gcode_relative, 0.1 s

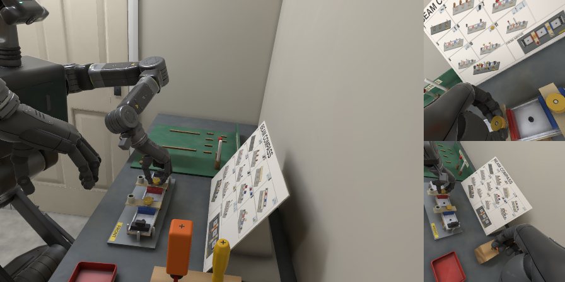R 518 -352 312, 0 0 -100, 64 77 0, 64, tips 14 7 124, 21 86 126, 4 87 126, -13 87 122, -27 89 109. L 495 38 75, -1 0 -100, -89 -46 1, 16, tips 19 -30 124, 24 -61 125, 6 -60 125, -9 -40 58, -21 -40 53. Base. Camera 846 -651 593, -23 87 -43, 94 31 11

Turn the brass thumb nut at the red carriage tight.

T1 G91 G1 X0.0 Y0.0 Z0.0 A0.0 B0.0 C0.0 S64.0
T2 G91 G1 X0.0 Y0.0 Z0.0 A-0.4 B-0.1 C-4.3 S1.0
